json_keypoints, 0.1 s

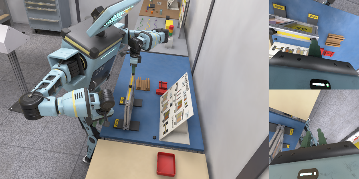R 318 -384 229, -30 0 -95, -47 -87 14, 24. L 275 99 269, 1 -1 -100, -37 93 -1, 0. Base. Camera 775 -950 1043, -33 71 -63, 88 46 6
{"right": {"points": [354.2, -384.6, 344.0, 328.9, -365.0, 226.3, 308.1, -403.5, 232.6]}, "left": {"points": [274.4, 99.3, 389.1, 271.6, 107.9, 269.0, 278.9, 89.2, 269.2]}, "base": [0.0, 0.0, 0.000]}

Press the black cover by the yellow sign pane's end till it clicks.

{"right": {"points": [354.2, -384.7, 343.8, 328.9, -365.0, 226.1, 308.1, -403.5, 232.4]}, "left": {"points": [274.4, 99.1, 381.9, 271.6, 107.8, 261.8, 278.9, 89.2, 262.0]}, "base": [-0.1, 0.2, 0.000]}
